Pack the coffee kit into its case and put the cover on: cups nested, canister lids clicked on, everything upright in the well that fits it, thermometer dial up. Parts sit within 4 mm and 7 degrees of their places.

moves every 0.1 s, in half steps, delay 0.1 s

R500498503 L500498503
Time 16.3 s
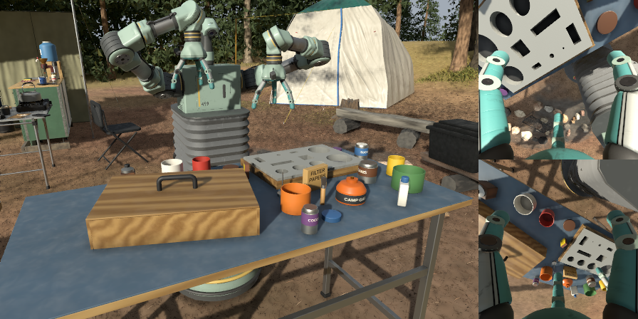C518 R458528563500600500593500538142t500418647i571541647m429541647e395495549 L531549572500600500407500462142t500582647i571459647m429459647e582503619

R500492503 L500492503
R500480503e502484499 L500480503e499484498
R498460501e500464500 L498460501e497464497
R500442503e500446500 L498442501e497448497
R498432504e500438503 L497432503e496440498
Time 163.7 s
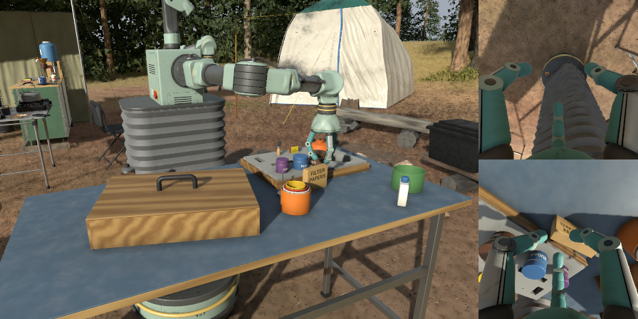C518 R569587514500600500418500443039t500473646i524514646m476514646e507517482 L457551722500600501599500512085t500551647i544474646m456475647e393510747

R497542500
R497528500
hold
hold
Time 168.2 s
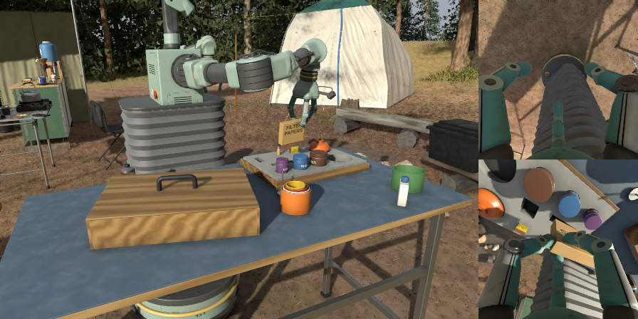C518 R551561547491598518411500454018t500485645i516509646m484509646e510514484 L457551722500600501599500512085t500551647i544474646m456475647e393510747

R482592528e504514505
R491580511
R496552501
hold
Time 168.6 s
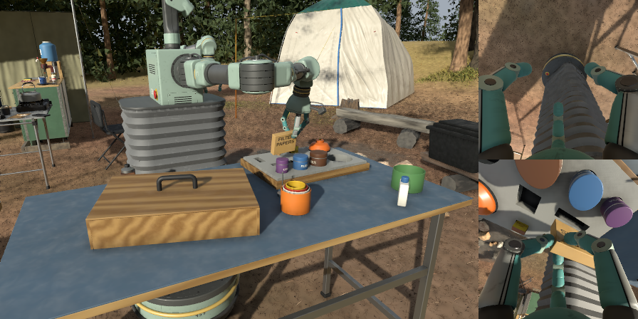C518 R549576552489597521410500456018t500485645i516509646m484509646e511516485 L457551722500600501599500512085t500551647i544474646m456475647e393510747

hold
hold
hold
R501512502t500509496i477494488m523493488
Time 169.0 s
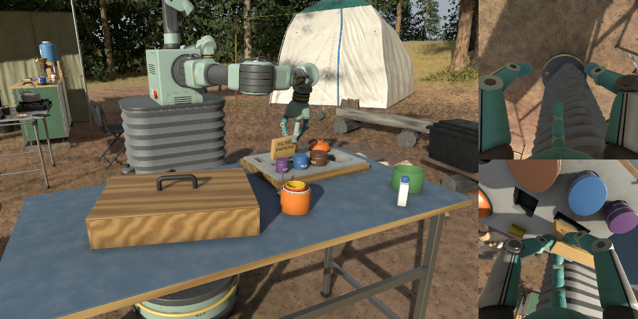C518 R548578552490597521410500456018t500485645i516509646m484509646e511516485 L457551722500600501599500512085t500551647i544474646m456475647e393510747

R501524502497500500500
R501532502
R500526500
R497514497
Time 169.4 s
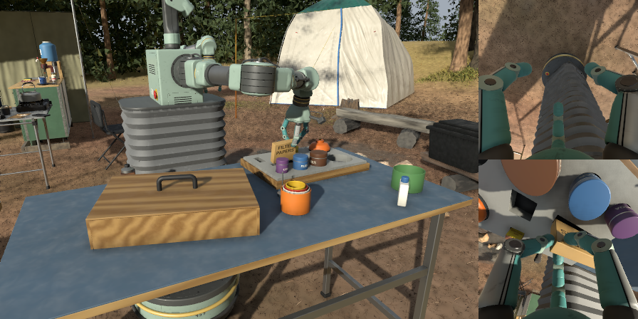C518 R549582552489597520410499456019t500485645i516509646m484509646e512517485 L457551722500600501599500512085t500551647i544474646m456475647e393510747

R495504491
R494500490
R495500491498502501500
R494504502490502498500
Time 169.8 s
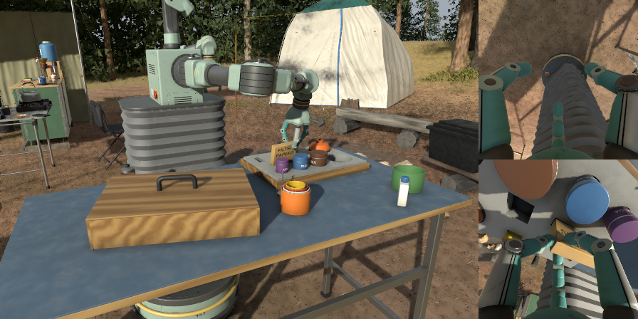C518 R548583551490597520410499456019t500485645i516509646m484509646e511518485 L457551722500600501599500512085t500551647i544474646m456475647e393510747

R495508512480500496500
R492514525471500494500
R495520528468500493500t500507496
R495524525471500494500
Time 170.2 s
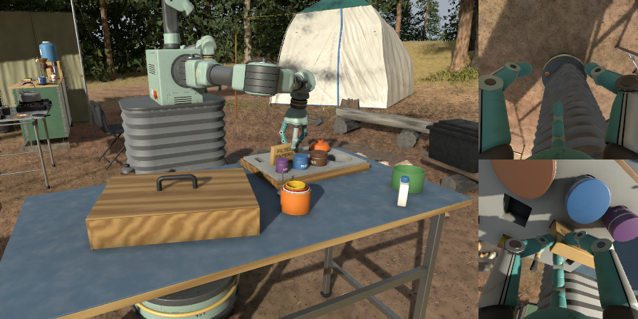C518 R548586554492600506410496457019t500485645i516510646m484509646e517518490 L457551723500600501599500512085t500551647i544474646m456475647e393510747

R496524517480500496500
R495522507
R497518503496500498500m523493487
R497512500t500507497i477494488
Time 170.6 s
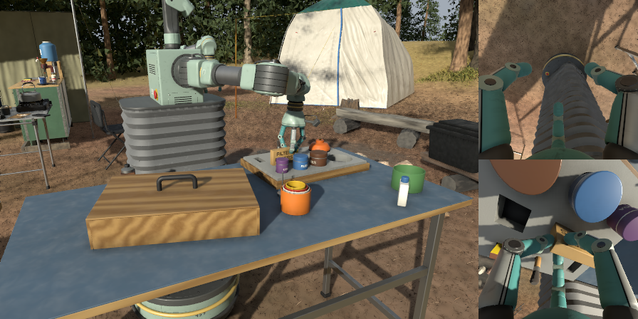C518 R548590555494600497410494457019t500485645i516509646m484509646e522519494 L457551723500600501599500512085t500551647i544474646m456475647e393510747

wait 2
Rt500505498i484494492m517494492
R499498498t500502499i494498498m506498498
R499496498t500499500i501500500m499500500
R499492498t500498500i501501500m498501500
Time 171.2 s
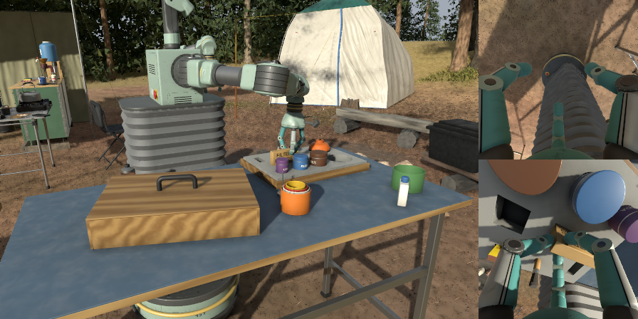C518 R548591556495600497410494457021t500484645i517510646m483510646e522519494 L457551723500600501599500512085t500551647i544474646m456475647e393510747

R499480498t500497500i502502500m498502500
R497466500t500496500i503502500m497502500
R497456500i503502500
R497458500t500497500
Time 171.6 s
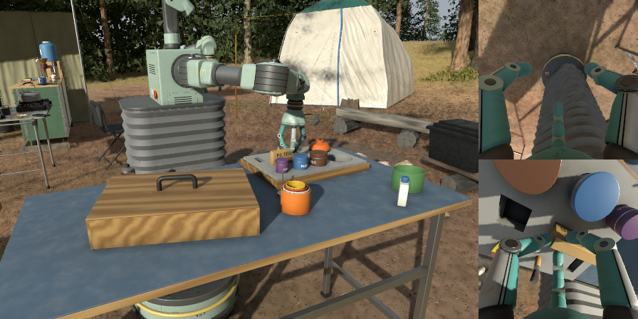C518 R548587556495600497410494457028t500480645i520511646m480511646e522517494 L457551722500600501599500512085t500551647i544474646m456475647e393510747

R499470498t500497501m499501500
Rt500496501m499501500
R499494498i501501500
Rt500497501
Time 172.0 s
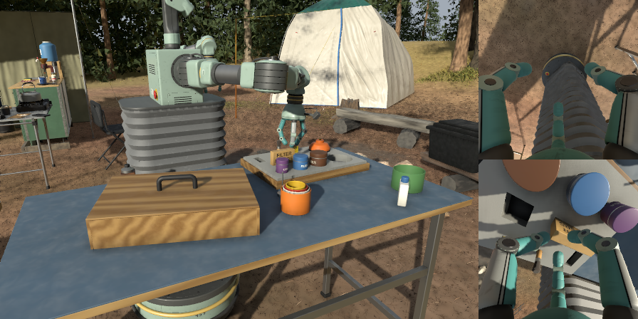C518 R548583556495600497410494457033t500476646i521512646m479512646e521516494 L457551723500600501599500512085t500551647i544474646m456475647e393510747

hold
R497494497t500495500i504502500m496502500
R498472489t500487500i511506500m489506500
R495450473t500480500i518510500m482510500
R492444438t500475500i522513500m477513500
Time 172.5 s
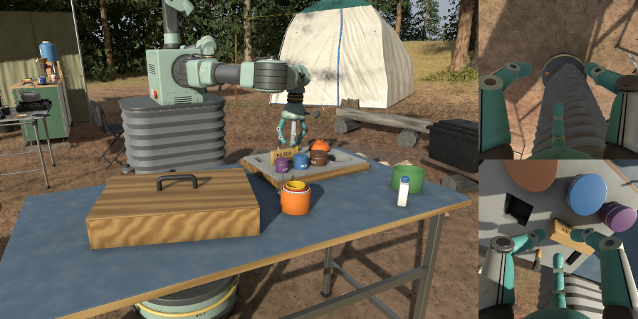C518 R548580554495600497410494457055t500463647i530518647m470517647e520515492 L457551723500600501599500512085t500551647i544474646m456475647e393510747

R487454403502502499500t500478500i521512500m479512500
R485474376i514508500
R484488366502504499500t500493500
R485496363500504497500
